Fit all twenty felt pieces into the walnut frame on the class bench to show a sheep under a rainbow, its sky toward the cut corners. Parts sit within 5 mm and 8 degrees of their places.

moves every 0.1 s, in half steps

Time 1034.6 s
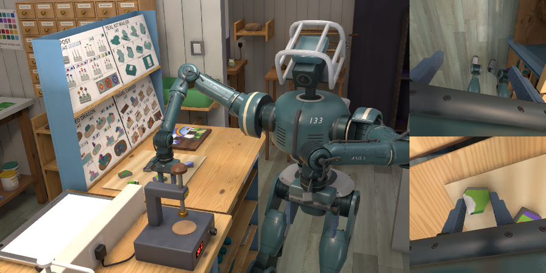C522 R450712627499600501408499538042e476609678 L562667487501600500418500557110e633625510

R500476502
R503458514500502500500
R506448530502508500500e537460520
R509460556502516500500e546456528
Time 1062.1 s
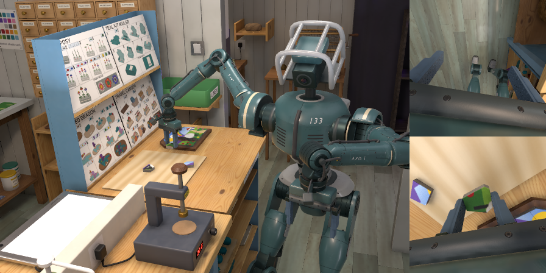C522 R450699707499600501427499568045e513602709 L562668487501600501418500557110e633625510

R560506609502466500500e556510529
R560508609502466500500e556518529
R560508605502468500500e556526531
R556510601502470498500e548530527
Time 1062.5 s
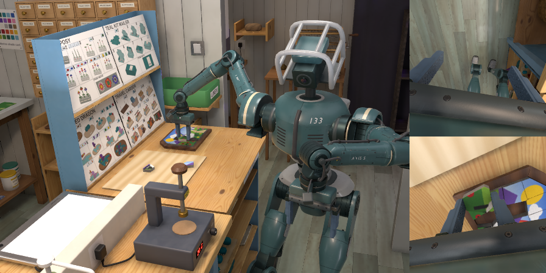C522 R465701733499600501411499545045e526606716 L562667487501600500418500557110e632625510

R547512588500474498500e527522517
R533514562500480500500e512514507
R520514537502488500500
R509510518
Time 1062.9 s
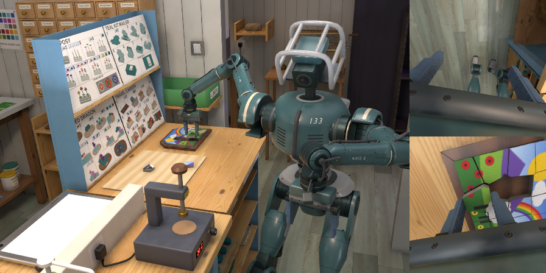C522 R473704748500600501405500531045e530611719 L562667487501600500418500557110e632625510

hold
hold
hold
hold
R500506500500498500500
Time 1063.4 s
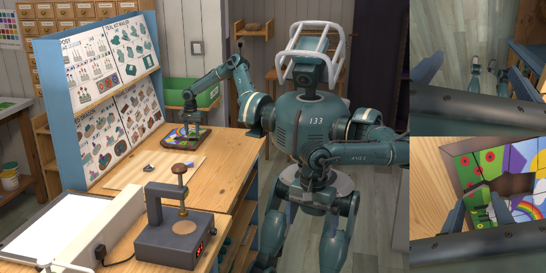C522 R473705748500600501405500531045e530611719 L562667487501600500418500557110e632625510

R500514500
R500516500
R498516500
R500516500
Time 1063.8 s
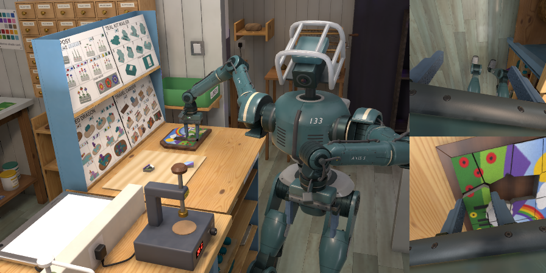C522 R473708748500600501405500530045e530613720 L562667487501600500418500557110e632625510

R500518500
R500516500
R502512500
R502508500
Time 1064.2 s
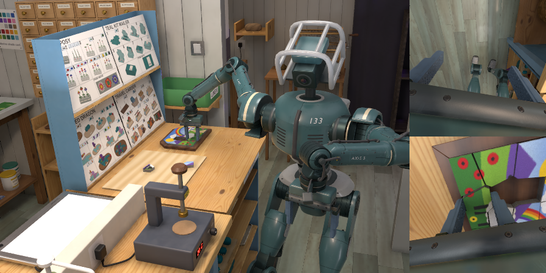C522 R474711748500600501405500530045e529615720 L562667487501600500418500557110e632625510

R500506500500500500510
R500504500
R500502500
hold
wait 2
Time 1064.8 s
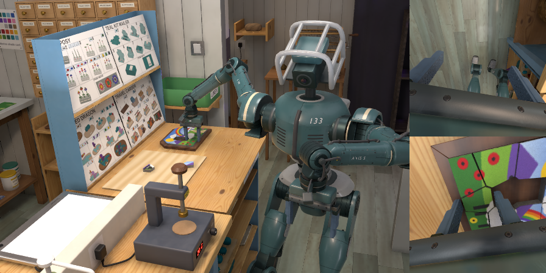C522 R474712748500600501405500530055e529615721 L562667487501600500418500557110e632625510

R500486500
R500472498
R495460490
R485454479500502500493
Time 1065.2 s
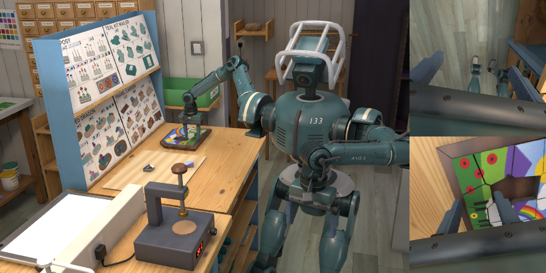C522 R473707748500600502405499530055e530612720 L562667487501600500418500557110e632625510

R470464456498504500500e483470483
R456480434498506500500
R448490419500506500500
R441492413500506500500
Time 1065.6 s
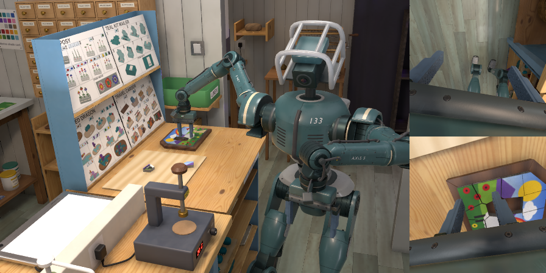C522 R464701735500600501406499534048e524606716 L562667487501600500418500557110e632625510

R439494409500508500500e445482475
R439496409500508500500e442486471
R439498407500508500500e442492471
R439498409498508500500e442500473
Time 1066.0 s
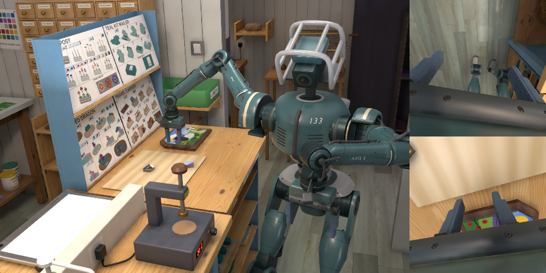C522 R450700715500600502408499539048e512603709 L562668487501600500418500557110e633625510

R439502411498506500500
R439506409500506500500
R439506409500508500500
R439508411500508502500
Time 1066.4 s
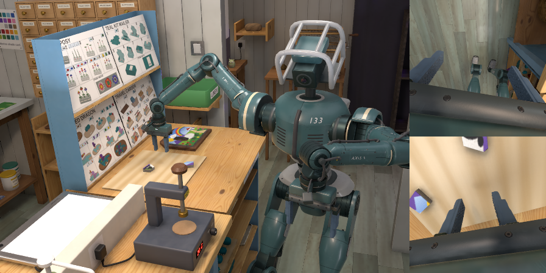C522 R437701695500600502410500544048e499606703 L562667487501600500418500557110e633625510

R444512419500508502500e444524469
R450514429498506500500e450526471
R465516448498504500500
R478518467
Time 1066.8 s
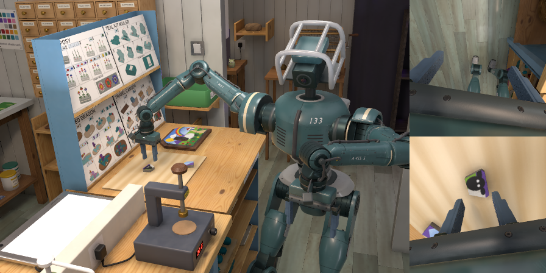C522 R426704679500600501412500548048e488612698 L562668487501600500418500557110e633625510

R489512487
hold
hold
hold
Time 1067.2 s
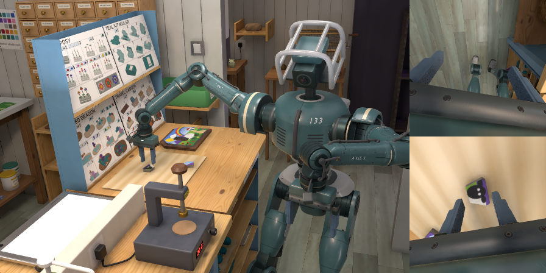C522 R425705678500600501412499548048e486613697 L562667487501600500418500557110e633625510

R500510500
R500522500
R500528500
R500528500
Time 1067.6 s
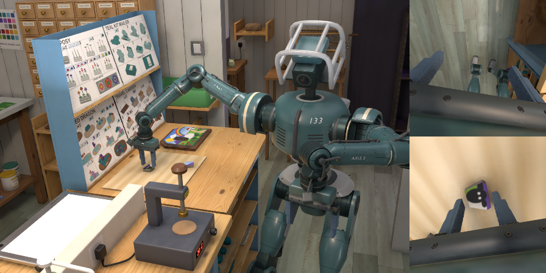C522 R425709678500600501412499548048e485615697 L562667487501600500418500557110e632625510

R500520500
R500512500
hold
R500502500
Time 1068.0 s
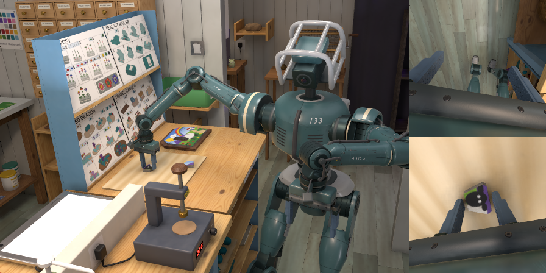C522 R425712678500600501412499548048e484617697 L562667487501600500418500557110e632625510

R500500500500502500485
hold
hold
hold
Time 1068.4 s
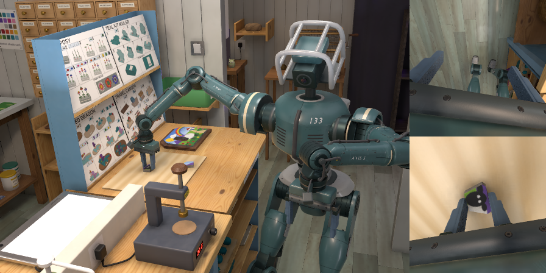C522 R425712678500600501413499549036e484617697 L562667487501600500418500557110e632625510

hold
hold
R500488500
R500474502500500500497
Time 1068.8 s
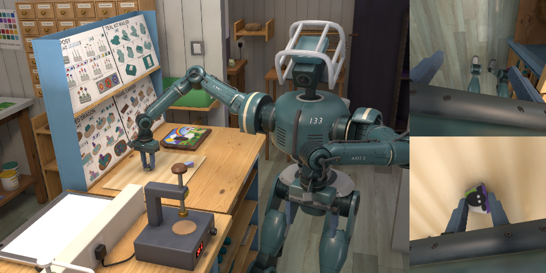C522 R425710678500600501413499549034e485616697 L562667487501600500418500557110e633625510

R507456512500498502500
R513444527500496500500
R527454555500494500500
R538476578500494500500
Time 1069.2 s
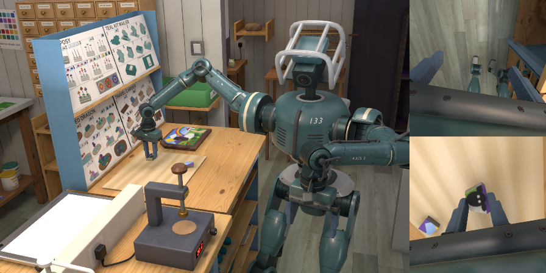C522 R429701687499600501411498546034e491610700 L562667487501600500418500557110e633625510

R547488598500492500500
R554492605500490498500e556480529
R556494611500490498500
R556496611502490500500
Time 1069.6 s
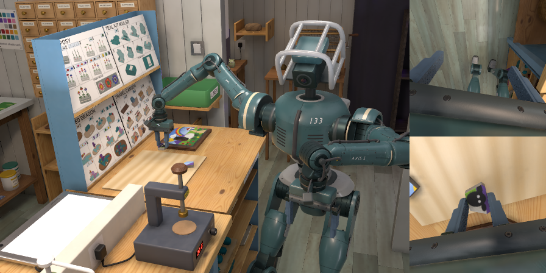C522 R441699710499600501408499540034e504606707 L562667487501600501418500557110e632625510

R554500611502490500500
R554502611500490500500
R556504611500490500500e546514530
R554508607502490500500e537518526
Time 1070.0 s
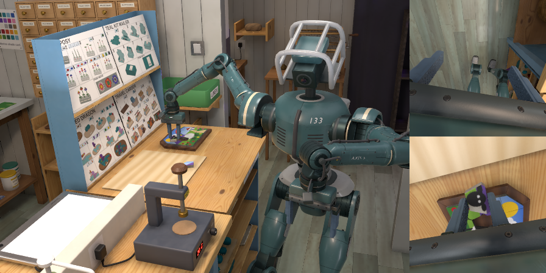C522 R454700734499600501406499533034e515608714 L562667487500600500418500557110e632625510

R550510601502490500500e531526524
R543514590502492500500
R532518564502494500500
R518520537
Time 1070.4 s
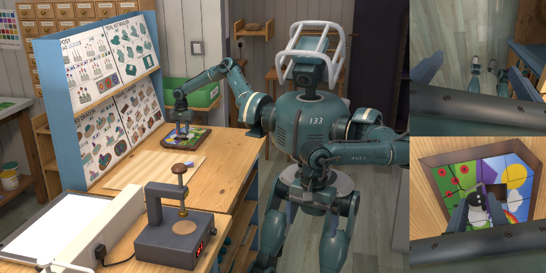C522 R462703750499600501404499528034e521614719 L562667487500600500418500557110e632625510

R507512518500498498500
R502504504
hold
hold
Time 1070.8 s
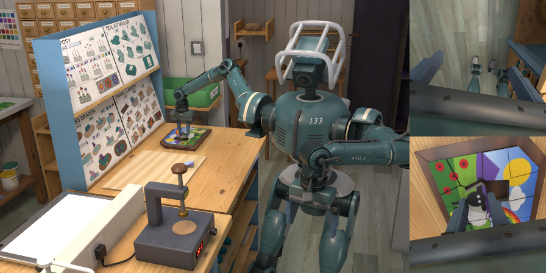C522 R463704752500600501404500527034e521616720 L562667487501600500418500557110e632625510

R500506500
R500514500
R498516500
R500514500
